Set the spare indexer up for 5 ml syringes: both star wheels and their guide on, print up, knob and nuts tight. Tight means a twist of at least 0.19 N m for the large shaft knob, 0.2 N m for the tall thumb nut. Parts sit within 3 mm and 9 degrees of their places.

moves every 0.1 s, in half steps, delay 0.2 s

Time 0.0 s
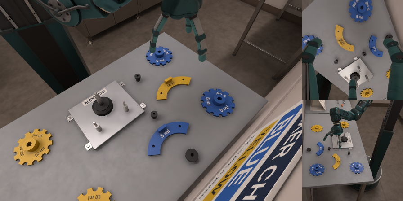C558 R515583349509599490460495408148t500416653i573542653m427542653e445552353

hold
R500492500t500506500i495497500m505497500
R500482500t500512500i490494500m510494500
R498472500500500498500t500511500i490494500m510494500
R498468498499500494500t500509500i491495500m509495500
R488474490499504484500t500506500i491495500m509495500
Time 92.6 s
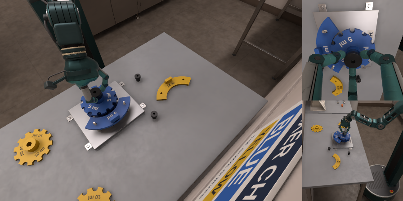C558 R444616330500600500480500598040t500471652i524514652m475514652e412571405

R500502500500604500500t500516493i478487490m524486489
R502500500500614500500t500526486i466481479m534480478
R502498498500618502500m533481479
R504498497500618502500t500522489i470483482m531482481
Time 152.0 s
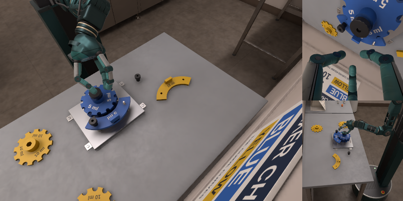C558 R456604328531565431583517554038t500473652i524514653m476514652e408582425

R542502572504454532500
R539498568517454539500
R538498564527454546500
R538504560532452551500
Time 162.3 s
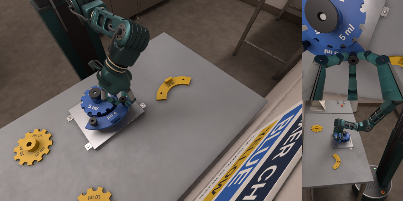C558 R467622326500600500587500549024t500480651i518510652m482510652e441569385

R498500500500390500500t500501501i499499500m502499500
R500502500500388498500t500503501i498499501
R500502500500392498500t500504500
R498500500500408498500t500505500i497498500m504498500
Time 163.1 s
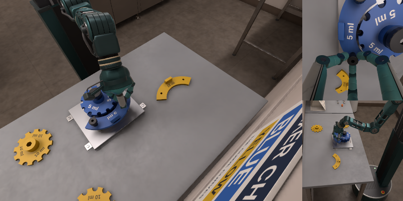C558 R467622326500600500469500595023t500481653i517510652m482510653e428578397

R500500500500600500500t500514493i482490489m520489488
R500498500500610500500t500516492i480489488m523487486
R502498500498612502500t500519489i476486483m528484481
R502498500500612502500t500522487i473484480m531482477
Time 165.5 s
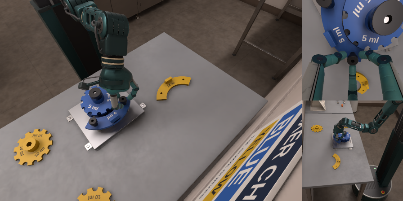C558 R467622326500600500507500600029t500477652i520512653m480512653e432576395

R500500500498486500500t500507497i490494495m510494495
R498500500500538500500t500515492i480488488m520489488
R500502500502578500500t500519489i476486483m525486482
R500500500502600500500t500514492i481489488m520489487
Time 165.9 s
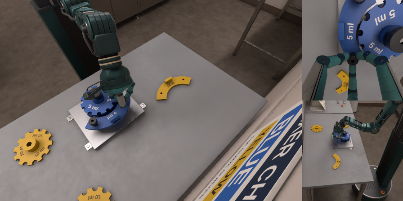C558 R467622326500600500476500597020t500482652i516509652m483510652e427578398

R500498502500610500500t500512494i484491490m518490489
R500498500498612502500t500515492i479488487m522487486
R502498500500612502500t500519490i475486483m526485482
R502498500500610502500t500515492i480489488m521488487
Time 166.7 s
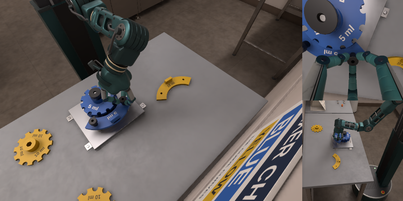C558 R467622326500600500592500538020t500483651i516509652m483510652e441569385

R500498500502420500500t500498500m498501500
R500500500500400500500t500495500i504502499m495503500
R498502502500390500500t500493500i506504499m495503500
R498500500500390500500t500501501i499499501m502499501
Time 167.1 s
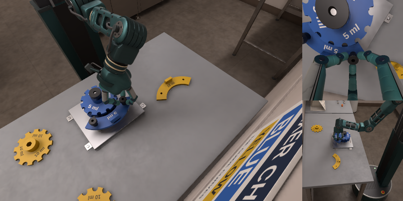C558 R467622326500600501576499565025t500480652i518510652m481511652e440571387

R498500500500390498500t500503501i498499501
R500500500500392498500i496498501m504498500
R500500500498406498500t500505500i496497500m505497499
R500500500498432498500t500503499i496498499m505497498
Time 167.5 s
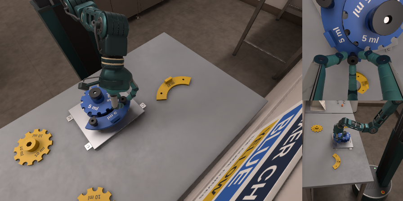C558 R467622326500600501507499600027t500478652i519511652m481511653e432576395

R498500500500486500500t500512495i485491492m516491492
R498500500500538500500t500518490i476486484m524486484
R500500500500580500500t500518490m524486484
R500500500500602500500
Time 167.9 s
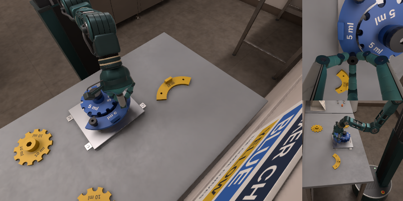C558 R467622326500600500476500597020t500482652i516509652m484509652e428578397

R500498500500610500500t500518490i477486484m525485483
R500498500500612502500t500519489i475486483m527484481
R500498498500612502500t500520489
R500498498500608502500t500515492i480489488m521488487
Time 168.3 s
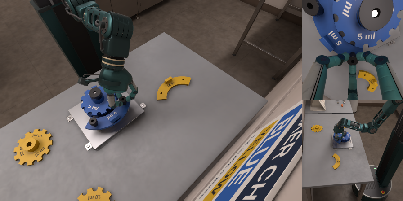C558 R467622326501600500545499589018t500483651i515509651m484509652e433575394

R500498498500592502500t500505498i493496497m508495497
R500498498500568500500t500499500i501500500m499500500
R500498498500516500500t500499500
R500500498500462500500t500498499i501500499m499501499
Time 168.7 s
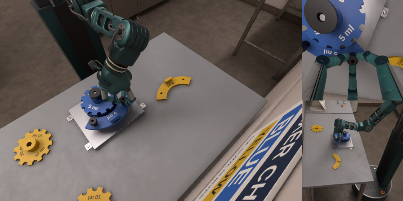C558 R467622326500600500592500538020t500482651i516509652m484509652e441569385

R500500500500420500500t500498499i501500499m498501499
R500500502500400500500t500494500i504502499m495503500
R500500502500390500500t500493501i506503500m494503501
R500500500500388500500t500500502i500500501m501500501
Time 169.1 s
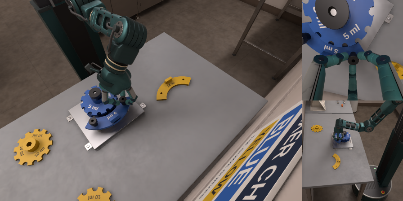C558 R467622326500600500576500565025t500480651i518511651m482510651e440571387

R498500500500390498500i497498501
R498500500500392498500i493496501
R498500500500408498500t500505500i496498500m504498500
R500500498498432498500t500503500m502499500
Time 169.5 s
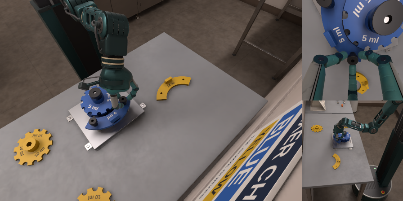C558 R467622326500600501517499599029t500477653i520512652m480511652e432576395

R500500498498484500500t500508496i491495495m510494495
R500502500500538500500t500514492i482489489m519489489
R500500500502580500500t500516491i479488487m522487486
R500500500500602500500t500516492i479488487m522487486
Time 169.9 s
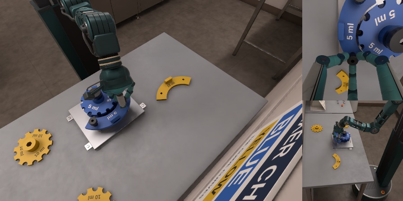C558 R467622326500600500472500596022t500482652i517510652m483510652e427578397

R500498500500610500500t500521488i474485481m528484480
R502498500500612502500t500522487i471484479m530483478
R502498498500612502500
R502498498500608502500t500517491i478487486m523486485
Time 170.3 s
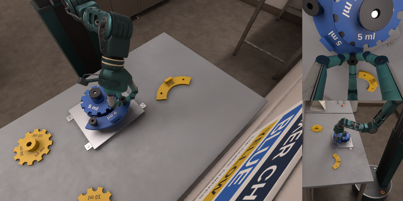C558 R467622326501600500536499593018t500483651i515509651m484509651e433576394

R502496498500594502500t500506497i492495496m509495496
R502496498500574502500t500499500i501500500m499500500
R500498498500542502500t500499500m499501500
R500498498500516500500t500499500i501500500m498501500
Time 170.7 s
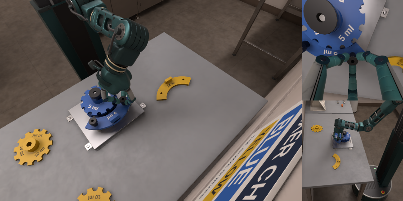C558 R467622327501600500590499544019t500483651i515509651m484509651e441569385

R500498498t500498500i501500500m498501500
Rt500494500i504502500m495503500
Rt500493501i506503500
Rt500494501i506503500
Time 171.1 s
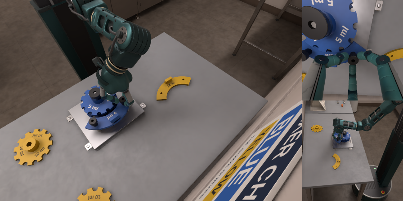C558 R467622326500600499597500526026t500480651i519511652m481511652e443567383

R500500500500494500500i503502501
R500500502500472500500m499501501
R500500502500444500500t500499500
R500500502500416500500
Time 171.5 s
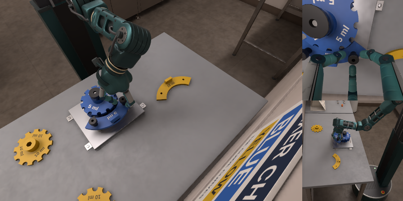C558 R467622326500600500596500528037t500473652i524514652m477513652e443567383

R500500500500398500500
R498502500500390500500
R498500500500390500500t500502501i497498500m504498500
R498500500500390500500t500508501i492495500m505497500
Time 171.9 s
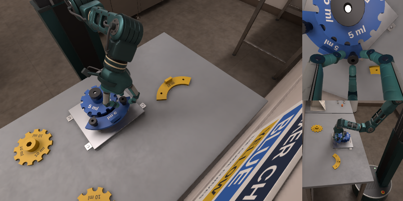C558 R467622326500600501568499573039t500473652i524514653m476514653e438572390

R498500500500394498500t500510500i495497500m505497500
R498500500498408498500t500506500i495497500m505497500
R500500500498436498500t500501499i498499499m502499499
R500500500500490498500t500507496i490494495m510494495
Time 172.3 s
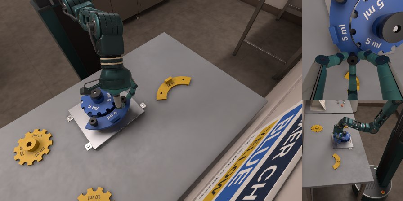C558 R467622326500600501496499600027t500480653i519511653m480511653e430577396

R498500500500542500500t500514493i482490490m517490490
R500500500500582500500t500514494i482490490m518490490
R500500500500602500500t500516492i481489488m520488488
R502498500500612500500t500517492i479488487m521488487
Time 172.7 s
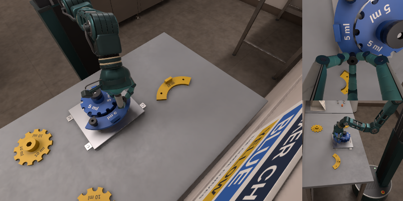C558 R467622326500600500490500599019t500483651i515509652m483510652e428578397

R502498498500612502500t500519490i477487485m523486485
R502498498500612502500t500520489i475486483m525485483
R502498498500608502500t500515493i482489489m519489489
R502498498500592502500t500504498i494497497m506497497
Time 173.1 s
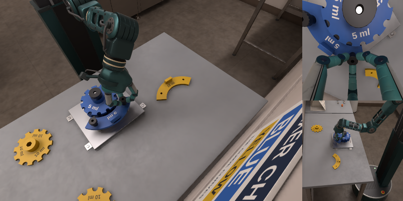C558 R467622326501600500563499577019t500483651i515509651m484509651e436574392

R500498498500564500500t500499500i501500500m499500500
R500498498500510500500t500499500m499501500
R500498498502458500500t500498500i501501500m498501500
R500500498502418500500t500498500i501501500m498501500
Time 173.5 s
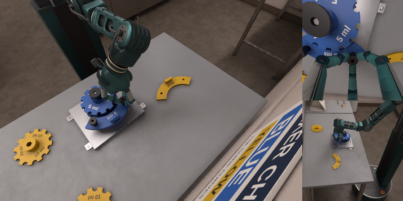C558 R467622326500600499594500534021t500482652i517510652m483510652e442568384

R500500500500398500500t500493500i505503500m495503500
R498500502500390500500t500493500i506503499m495503500
R498500502500390500500t500503501i497498501m502499501
R498500500500390500500t500504501i497498501m503498501
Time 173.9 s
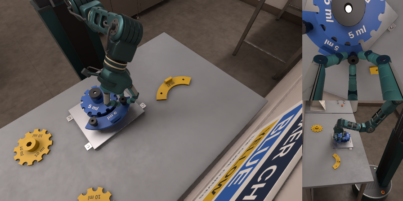C558 R467622326500600500568499573028t500478652i519511652m480511652e438572390

R498500500500392498500t500505500
R500500500498408498500t500504500i495497500m505497500
R500500498498436498500t500505498i494496497m506497497
R500500500500492500500t500513494i483490491m516491491
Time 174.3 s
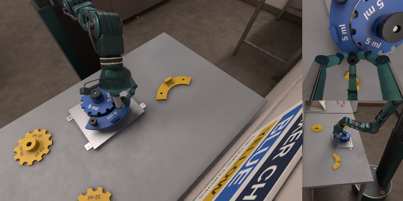C558 R467622326500600501496499600026t500479653i519511653m481511653e430577396

R498502500500544500500t500518490i476486484m523486485
R500500500500582500500t500517491i479488486m522487486
R500500500500602500500t500516492i480488487m521488487
R500498500500610500500t500518491i478487486m523487486
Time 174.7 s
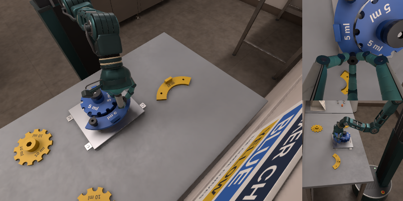C558 R467622326500600500491500600019t500483651i515509652m484509652e428578397

R500498498500612500500t500519490i477487485m524486485
R500498498500612502500
R500498498500606502500t500513493i483490490m517490490
R500498498500592502500t500504499i495497498m505497498
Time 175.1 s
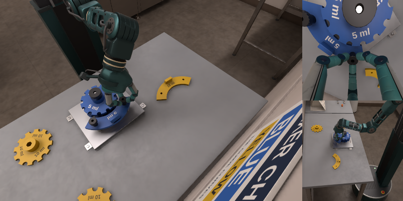C558 R467622326501600500564499577019t500483651i515509651m484509651e436574392

R500498498500564500500t500499500i501500500m499500500
R500498498502510500500t500498500m499501500
R500500498502456500500i501500499m499501499
R500500500500418500500t500498499i501500499m498501499
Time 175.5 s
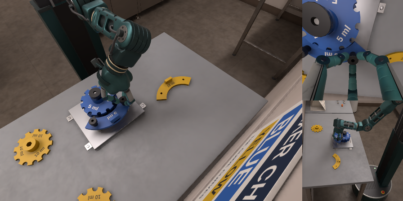C558 R467622326500600499595500532022t500481652i517510652m482510652e442568384

R498500502500398500500t500494500i504502499m495503500
R498500502500390498500t500493501i506503500m495503501
R498500500500388498500t500502501i498499501m501499501
R500500500500388498500t500504501i497499501
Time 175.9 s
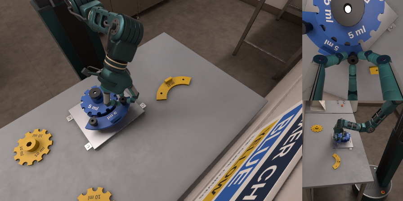C558 R467622326500600500568500573027t500479651i519511652m480511651e438572390

R500500500500394500500t500505500
R500502500498410500500t500504500i495497500m504498500
R500500500498436498500m504498500
R498500500500490498500t500505498i493496497m507496497
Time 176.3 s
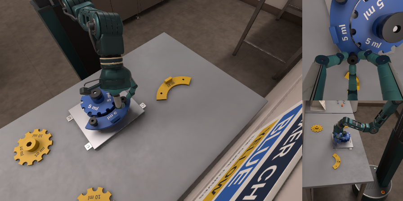C558 R467622326499600501488499599026t500480653i519511653m481511652e430577396

R498500500502542500500t500514493i482490489m518490490
R498502500502582500500t500515492i482490488m519489488
R500500500500602500500t500512494i485492491m516491491
R498498500498610502500t500512494
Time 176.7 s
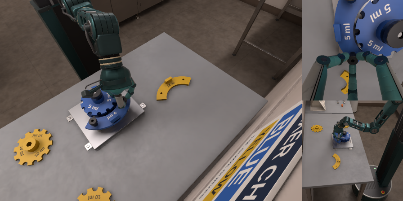C558 R467622326500600501490499600019t500483652i515509652m484510652e428577397

R500498500500612502500t500514493i481489489m519489489
R500498500500612500500t500517491i478488486m522487486
R500498500500608500500t500513493i483490490m517490490
R500498500500592502500t500504499i495497498m505497498
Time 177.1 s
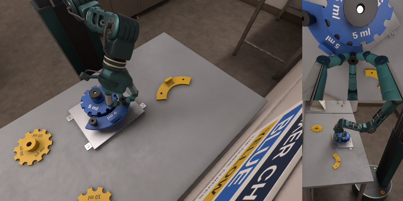C558 R467622326501600500564499577019t500483651i516509652m484509651e436574392

R500498500500570502500t500499500i501500500m499500500
R500498500500538500500t500498500i501501500m499501500
Rt500498500i501501500m498501500
Rt500498500i501501500m498501500
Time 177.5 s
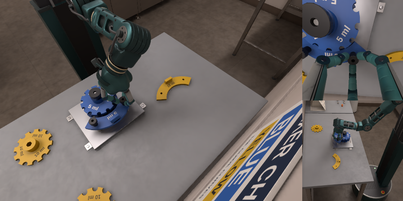C558 R467622326500600500596500528022t500482652i517510652m483510652e442568383

Rt500493500i505503500m495503500
Rt500493500i506503500m495503500
Rt500494500
R500500500500494500500
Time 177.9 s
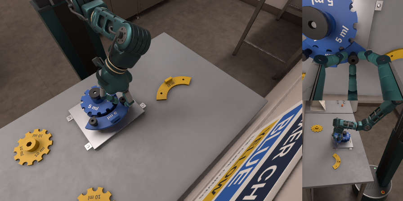C558 R467622326500600500597500526031t500477652i521512652m479512652e443567383

R500500500500472500500
R500500500500444500500
R500500500500416500500
R500500502500398500500
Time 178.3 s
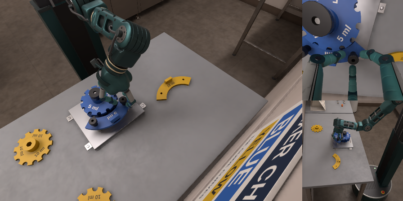C558 R467622326500600500592500539038t500472652i524514652m477513652e442568384

R500500502500390500500
R498500500500388500500t500502500i497499500m502499500
R498500500500390498500t500508500i493496500m507496500
R498500500498394498500t500501500i499499500m501500500
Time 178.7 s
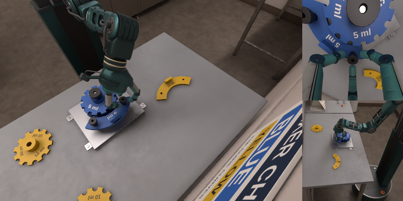C558 R467622326500600501543499590038t500472652i524514652m477514652e436574392

R498500500498410498500t500509497i488493495m512493495
R500500498498436498500t500502500i498499500m502499500
R500500498500490500500t500502501i498499501m502499501
R498500500500542500500t500503499i494496497m506496497
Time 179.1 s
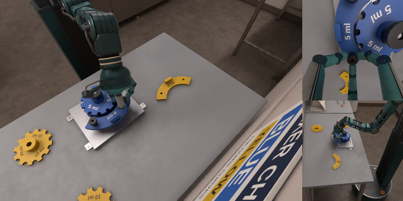C558 R467622326500600500475500597022t500480651i516509650m483510651e428578397

R500502500502582500500t500516492i479488487m522487487
R500502500500602500500t500526483i468482474m533481474
R500500500500610502500t500524486i471483478m530482477
R502498500500612502500t500525484i469482475m533481473
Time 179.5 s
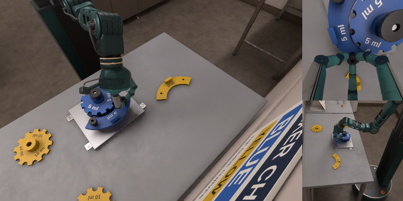C558 R467622326501600501509499600019t500482651i515508650m484509651e430577397

R502498498500612502500
R502498498500608502500t500518490i477487484m525485483
R502496498500594502500t500505498i493496497m508495497
R501496496500566502500t500499500i501500500m499500500
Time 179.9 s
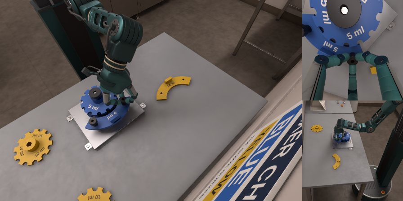C558 R467622327501600500577499564018t500483650i514508650m484509650e438572390

R499498496500510500500t500499500
R500498498500458500500t500499499i500500499m498501499
R500500500500418500500t500498500i500500499m498501500
R500500500500398500500t500497500i501501499m497502500
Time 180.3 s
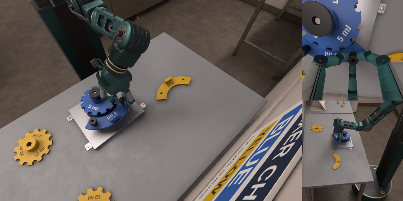C558 R467622326500600500594500535022t500481650i517510651m483510651e442568384

R498500500500390500500t500498500
R498500500500388500500t500499502i504502502m500500502
R498500500500388500500i504502502
R500500500500394498500t500501502m502499501
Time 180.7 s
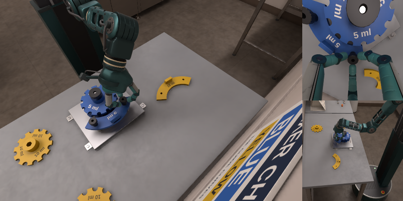C558 R467622326500600501552499585027t500478650i519511650m480511651e436574392

R500500500500408498500t500503501m504498500
R500500500498436498500t500504500m504498500
R498500500498490500500t500504498i495497498m505497498
R498502500500544500500t500514493i481489491m518490489
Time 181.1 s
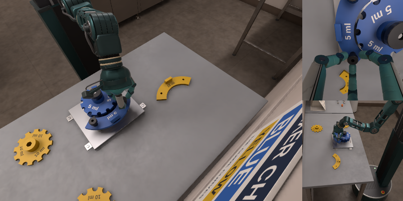C558 R467622326500600501475499597027t500480653i522513652m482510652e428577397

R498502502502582500500t500521488i472484483m528484480
R498500500500602500500t500523486i474485482m530483478
R500498500500610500500t500525485i472484480m532481475
R500498500500612502500t500527483i470483477m535480471
